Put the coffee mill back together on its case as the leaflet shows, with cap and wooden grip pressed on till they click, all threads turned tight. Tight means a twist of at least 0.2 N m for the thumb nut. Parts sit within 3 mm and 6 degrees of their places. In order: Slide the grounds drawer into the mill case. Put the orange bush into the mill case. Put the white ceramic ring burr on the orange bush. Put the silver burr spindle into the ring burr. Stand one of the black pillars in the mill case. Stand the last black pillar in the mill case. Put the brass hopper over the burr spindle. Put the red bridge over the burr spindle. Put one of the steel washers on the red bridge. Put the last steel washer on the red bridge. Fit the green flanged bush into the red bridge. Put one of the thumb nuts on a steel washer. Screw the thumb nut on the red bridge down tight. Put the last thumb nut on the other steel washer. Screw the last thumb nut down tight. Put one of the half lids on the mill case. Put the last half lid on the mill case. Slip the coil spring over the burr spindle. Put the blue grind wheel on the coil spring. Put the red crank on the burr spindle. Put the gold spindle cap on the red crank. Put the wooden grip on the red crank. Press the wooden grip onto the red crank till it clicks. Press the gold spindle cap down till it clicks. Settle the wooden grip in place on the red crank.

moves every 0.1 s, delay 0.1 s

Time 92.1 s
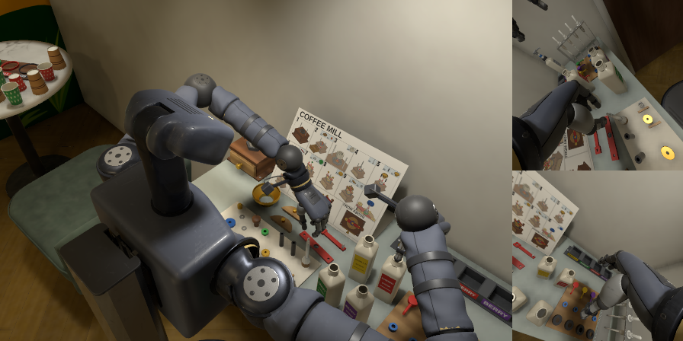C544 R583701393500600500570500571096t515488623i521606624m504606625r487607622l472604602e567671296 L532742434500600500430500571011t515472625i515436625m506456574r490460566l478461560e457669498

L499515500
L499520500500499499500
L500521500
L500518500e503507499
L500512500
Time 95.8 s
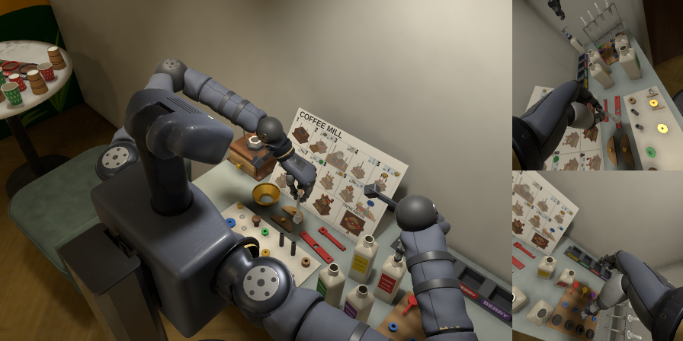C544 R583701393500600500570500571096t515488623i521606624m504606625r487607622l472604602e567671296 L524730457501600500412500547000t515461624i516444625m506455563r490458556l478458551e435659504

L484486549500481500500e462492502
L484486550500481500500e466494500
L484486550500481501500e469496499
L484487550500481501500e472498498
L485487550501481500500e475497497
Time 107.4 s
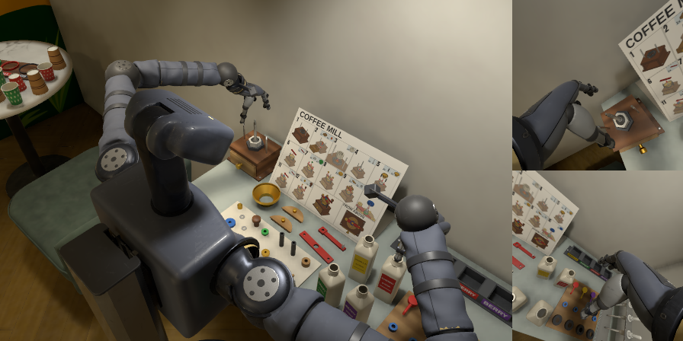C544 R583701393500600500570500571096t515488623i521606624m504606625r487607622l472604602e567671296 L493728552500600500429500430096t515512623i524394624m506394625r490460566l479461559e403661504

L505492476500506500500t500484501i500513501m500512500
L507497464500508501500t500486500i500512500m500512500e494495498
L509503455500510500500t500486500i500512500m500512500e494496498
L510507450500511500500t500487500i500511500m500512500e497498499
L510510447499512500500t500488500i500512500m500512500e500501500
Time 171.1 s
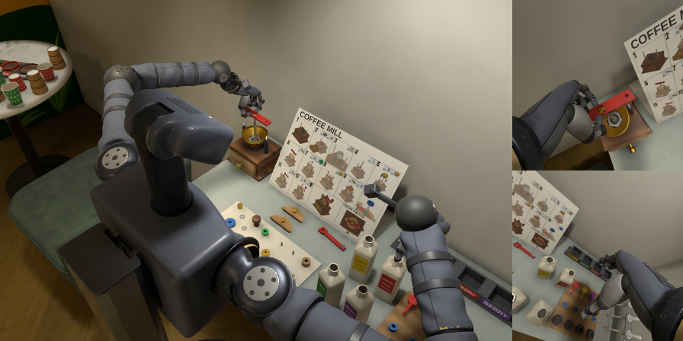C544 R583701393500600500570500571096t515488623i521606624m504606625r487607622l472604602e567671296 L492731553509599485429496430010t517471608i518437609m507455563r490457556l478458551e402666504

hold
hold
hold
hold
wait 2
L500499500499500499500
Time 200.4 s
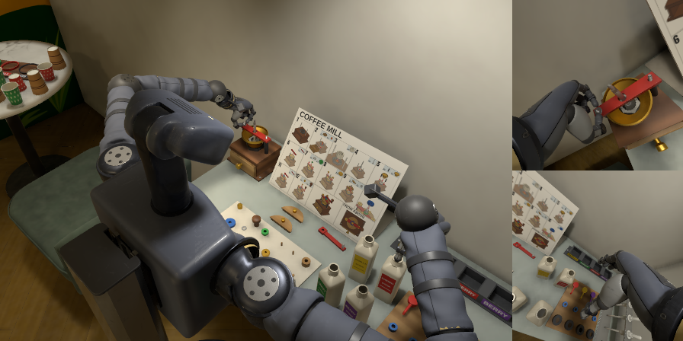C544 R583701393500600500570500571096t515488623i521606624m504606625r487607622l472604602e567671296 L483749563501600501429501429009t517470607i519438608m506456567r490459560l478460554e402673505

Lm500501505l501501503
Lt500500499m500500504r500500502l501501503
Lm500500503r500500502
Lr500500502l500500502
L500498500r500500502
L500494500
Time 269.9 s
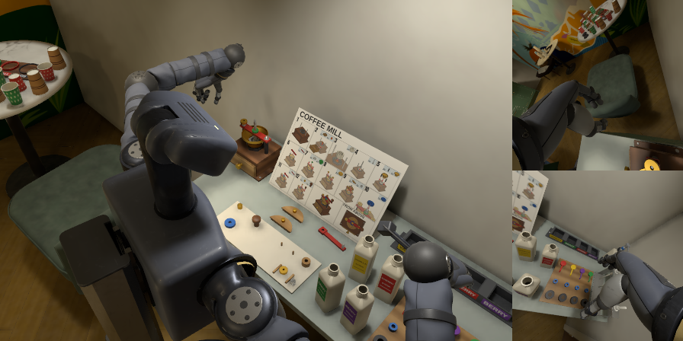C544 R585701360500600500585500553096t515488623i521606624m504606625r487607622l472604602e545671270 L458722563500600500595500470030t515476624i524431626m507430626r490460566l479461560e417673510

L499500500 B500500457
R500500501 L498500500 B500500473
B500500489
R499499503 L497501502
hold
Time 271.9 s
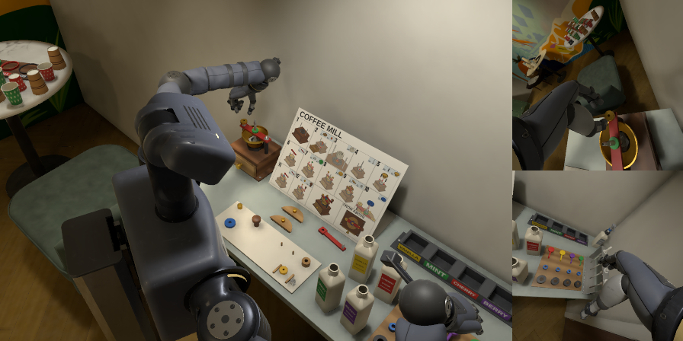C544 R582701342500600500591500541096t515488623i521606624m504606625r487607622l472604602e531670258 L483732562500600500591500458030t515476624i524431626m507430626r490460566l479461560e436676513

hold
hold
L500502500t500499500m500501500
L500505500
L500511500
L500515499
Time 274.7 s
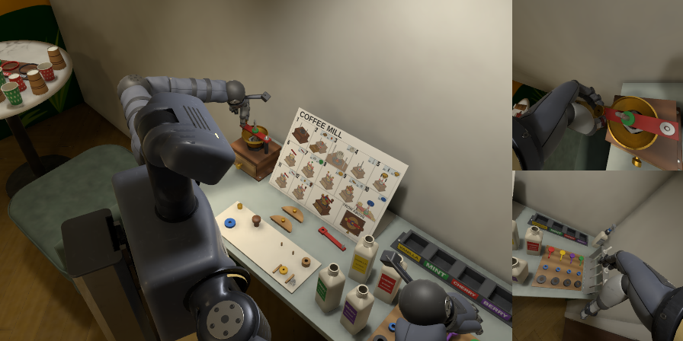C544 R582701342500600500591500541096t515488623i521606624m504606625r487607622l472604602e531670258 L483744561499600500482499402018t515469623i524436625m506435625r490460560l479460555e407674506

L500499500500539499500t501488497r500499497l500499498
L500499500500535499500
L500499500500533499500
L499500500500532500500t501491497i499507498m500505498r499499499l500499499
L500500500500532500500
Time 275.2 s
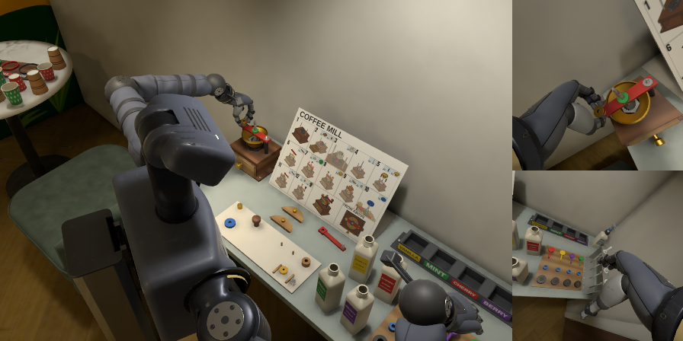C544 R582701342500600500591500541096t515488623i521606624m504606625r487607622l472604602e531671258 L483744561499600500423500436018t515469624i523436625m506435625r490459557l478459552e401673503

L500500500500533500500t501494498i500505499m500503499r500499499
L500500500500534500500r500498499
L500500500500538500500t501492498i499506499
L500499500500543500500
Re500501500 L500499500500547500500e545503515
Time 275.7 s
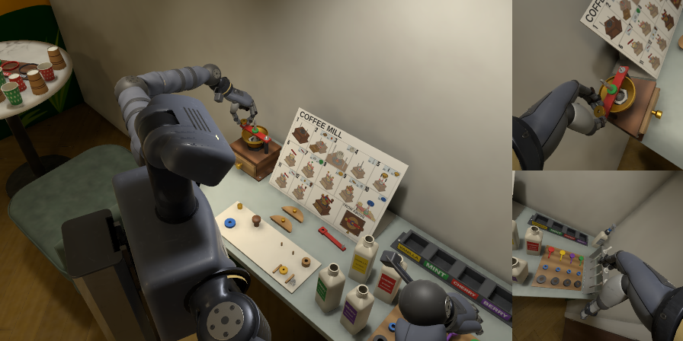C544 R582701342500600500591500541096t515488623i521606624m504606625r487607622l472604602e531671258 L482744562499600500400499494019t515470624i524436625m506436625r490457556l478458551e408675506

L500500500500549500500
L500499500500537500500
hold
L500499499500504500500t500490497
hold
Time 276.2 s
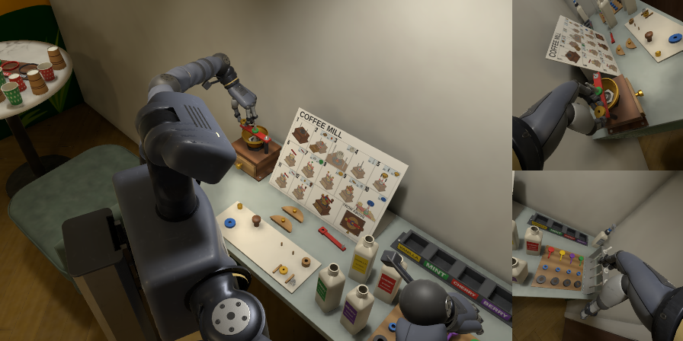C544 R582701342500600500591500541096t515488623i521606624m504606625r487607622l472604602e531671258 L483744562500600500418500557019t516470624i523436625m506436624r490457556l478458551e428678512

Lt499492498
Lt500493499i500505499
L500499499500494501500t500497500i500502500m500501500
L500500499500486500500t501500500i500499500m500499500
L499500500500472500500t500501499i500498500m500498500
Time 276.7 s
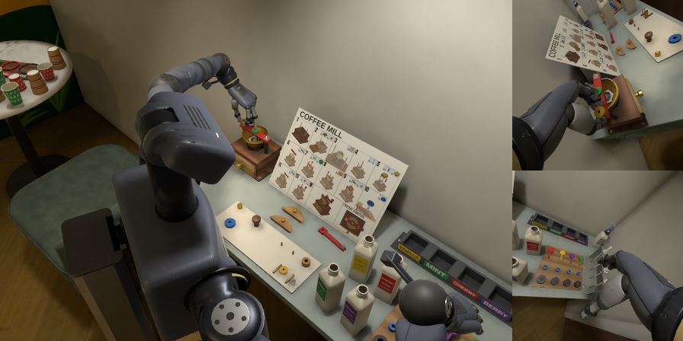C544 R582701342500600500591500541096t515488623i521606624m504606625r487607622l472604602e531671258 L483744562500600500416500555020t515471624i524437626m506436625r490457556l478458551e427677512

L499500500500458500500t501502499i500496500m500497500
L499500499500453500500
L499500498501457500500m500499500
L500499499501461500500i500499500r500502502l500501502
L501499500500464499500t500500501i500499500r500502504l501502503
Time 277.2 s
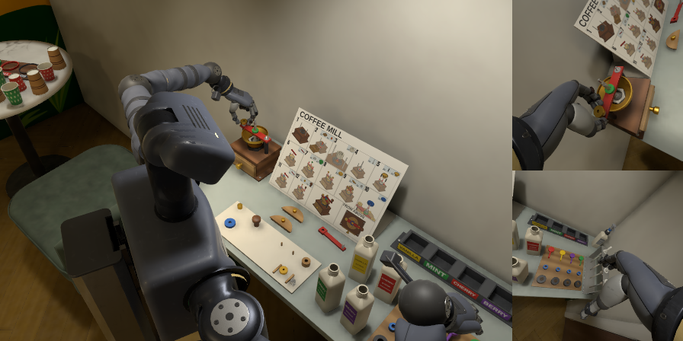C544 R582701342500600500591500541096t515488623i521606624m504606625r487607622l472604602e531671258 L482744561499600500401499489026t515473623i524433626m506433625r490457556l478458551e407674506

L501500500500467499500
L500500499500468499500m500499500r500500503l501501502
L500500499500468500500t500501500r500501504l500501504
L500500500500468500500r500501505
L501500501500467500500r500501503l500500502
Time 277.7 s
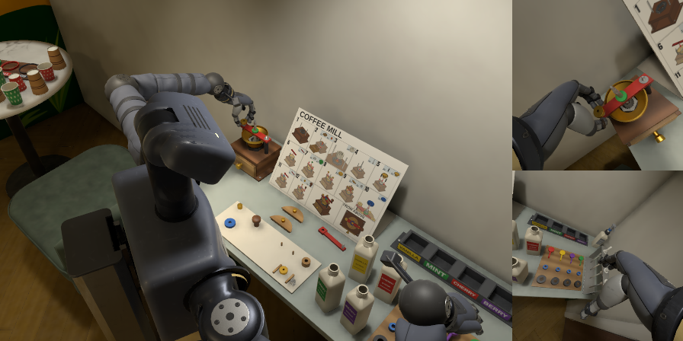C544 R582701342500600500591500541096t515488623i521606624m504606625r487607622l472604602e531671258 L483744561500600500425500434027t515474624i524432626m506432625r490459561l479460555e401672503

L501500501500465500500l501500501
L500500501500459500500
L501500501500453500500r500500501l500500501
L501499501500449500500r500500502l500500501
L501500500500447500500l500500501
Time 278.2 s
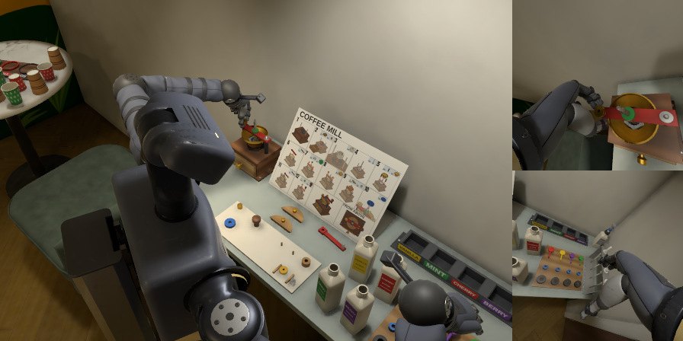C544 R582701342500600500591500541096t515488623i521606624m504606625r487607622l472604602e531671258 L483744561500600500486500401028t515474624i524432626m506432625r490460564l479461558e407673506

L500500501500446500500e544509514
L500501501500446501500l500500501
L500499501500446501500
L500501499499450501500e547507506
L501500499499468501500
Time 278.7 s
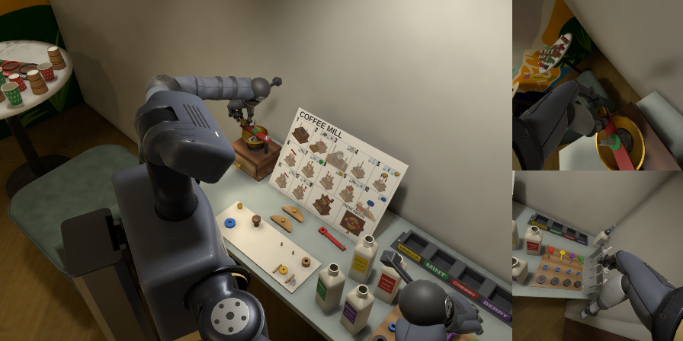C544 R582701342500600500591500541096t515488623i521606624m504606625r487607622l472604602e531671258 L483744562501600501575500433028t515474624i524432626m506432625r490460566l478461559e429679512

L501499500500488500500
hold
hold
hold
hold
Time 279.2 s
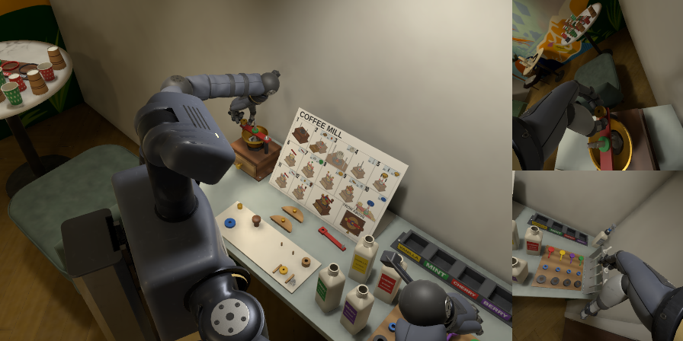C544 R582701342500600500591500541096t515488623i521606624m504606625r487607622l472604602e531671258 L483744561500600500590500457028t515474624i524432626m506432625r490460566l478461560e437679513

L500500500500502500500t500496500i500505499m500504500
L500500500500505500500
L499500500500514500500t500499500i500501500m500501500
L500500499500525500500t500494498i500503499m500502499l501500499
L499500499500537500500t501484495i499508498m500506497r500500497l501500497
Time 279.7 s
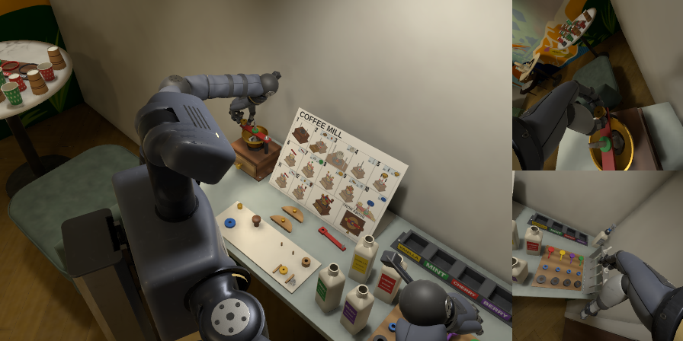C544 R582701342500600500591500541096t515488623i521606624m504606625r487607622l472604602e531671258 L483744562500600500586500448022t515472624i524435625m506435625r490460566l478461560e434679513

L499500499500546500500t502476492i498512496m500510496
L499499499500551500500m500510496r500500497
L499499500500552500500i498512497r500500497l501500498
L499499500500552500500t501480493m500509497l501499498
L499499500500551499500t501482494i499511497m500508497r500500497l501499498
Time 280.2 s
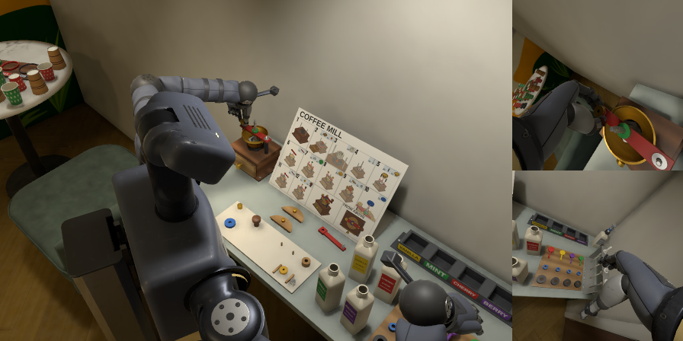C544 R582701342500600500591500541096t515488623i521606624m504606625r487607622l472604602e531671258 L483744561500600500520500402018t516469624i523436625m506436624r490460562l479461556e414676509

L500499500500547499500t500484495i499509497m500507498r500500497l500500498
L500500499500543499500t500487496i499507497m500506498l500500498e480496491
L500500499500539500500t500490497i499506498m500505498r500499497l500500498
L500499500500534500500t501492498l500499498
L500499500499532499500
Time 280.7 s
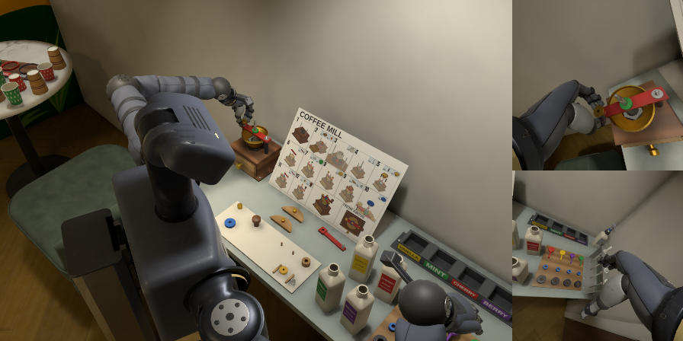C544 R582701342500600500591500541096t515488623i521606624m504606625r487607622l472604602e531672258 L483744561499600500440500420018t515469624i524436625m506435625r490460558l479460553e401672503

L499499500499531499500t502491497r499499499l500499499
L499500500500532500500l500499499
L500500500501533500500
L500500500500533500500t501488497i498507498r500498499
L500499500500537500500t501486496i498508498m500506498
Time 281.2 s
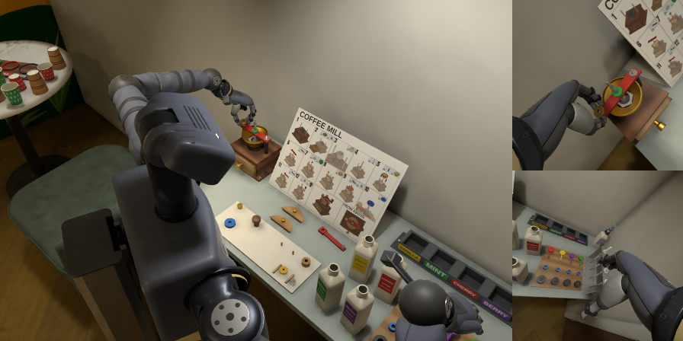C544 R582701342500600500591500541096t515488623i521606624m504606625r487607622l472604602e531672258 L483744562499600500406499466019t516469623i524436625m506435624r490459557l478459551e403673504

L500499500500543500500t501485496m500507498
L500499500500547500500
L501499500500550500500t501487496e555507515
L501499500500538500500t500488497m500506498
L501499500500518500500t500490497i499507498m500505498
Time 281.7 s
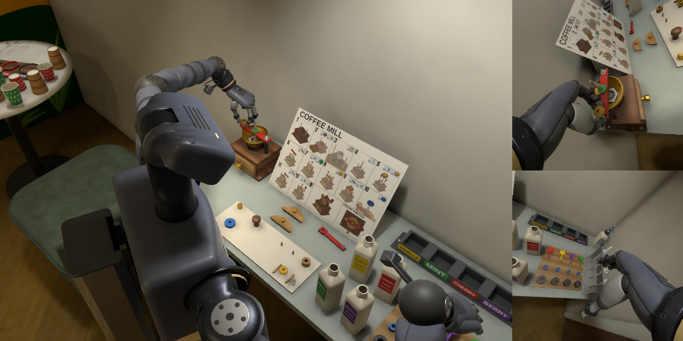C544 R582701342500600500591500541096t515488623i521606624m504606625r487607622l472604602e531671258 L483744562500600500410500543018t516469624i523436625m506436625r490457556l478458551e422677511

Lt499490497i499506498m500503499
L499499499t499491497i499504498m500502499
L499499500500500500500t499492498i500504499m500502499
hold
Lt500490497i499506498m500504498
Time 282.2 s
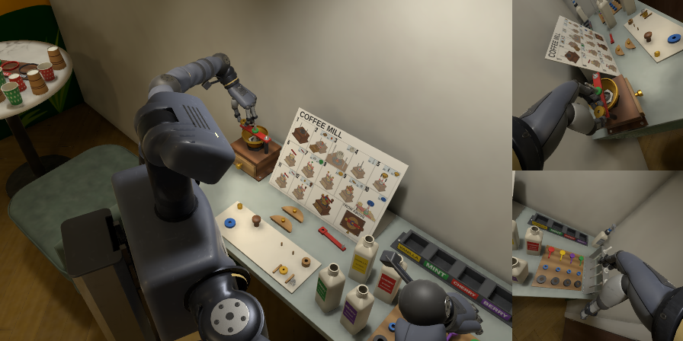C544 R582701342500600500591500541096t515488623i521606624m504606625r487607622l472604602e531671258 L483744562500600500418500557019t515470624i523436625m506435625r490457556l478458551e429678512

L500499499500495500500t500495499i499503499m500502499
L500500499500488500500t500500499i499500500m500499500
L500500500501474500500t500501500i500498500m500498500
L499500500501459500500t501502500i500497500m500497500
L499499499500453500500t501501500m500498500
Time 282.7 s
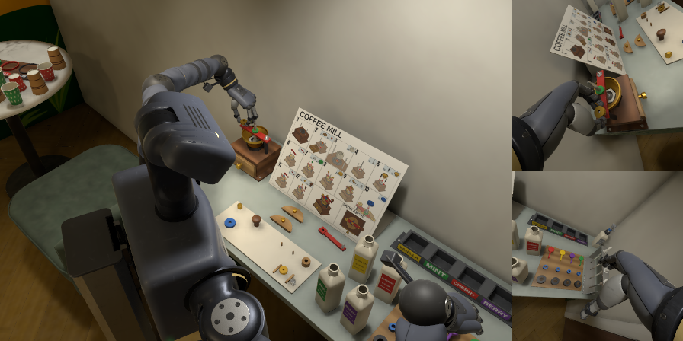C544 R582701342500600500591500541096t515488623i521606624m504606625r487607622l472604602e531671258 L483744562500600500408500540022t515472624i523435625m506435624r490457556l478458551e421677511

L499499498500456500500
L500500499500460500500t500501500r500501501l500500501
L501500500500464499500i500499500r500502504l500501504
L501500500500467499500
L500500499500468499500t500501500r500501503e490498496
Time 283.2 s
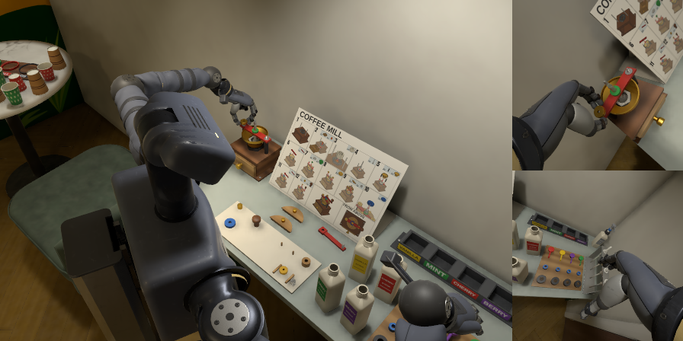C544 R582701342500600500591500541096t515488623i521606624m504606625r487607622l472604602e531671258 L483744562499600500407499464025t515473624i524433625m506433624r490458557l478459552e403673504

L500500499500468500500m500499501r500500502l500500503
L501499500500468500500r500500502l500500502
L500500501500467500500i500499500r500500502
L500501500500465500500r500500502l500500502
L501500501500459500500r500500502
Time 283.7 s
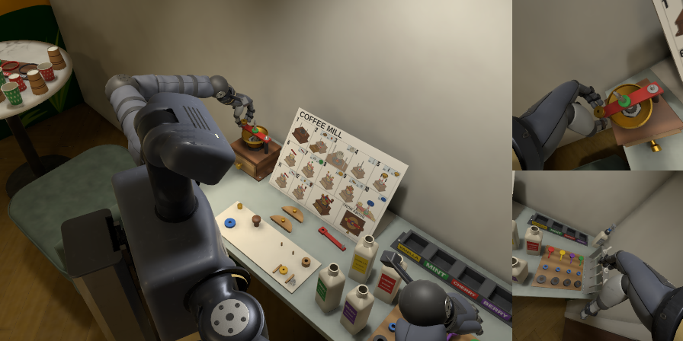C544 R582701342500600500591500541096t515488623i521606624m504606625r487607622l472604602e531671258 L483744561500600500442500419027t515474624i524432625m506432625r490459562l478459556e401672503

L501499501500452500500r500500502
L501500501500448500500r500500502
L501500501500446500500r500500502l501501501
L500500501500446501500r500501502l501501502e545508515
L500500501500446501500l501501501
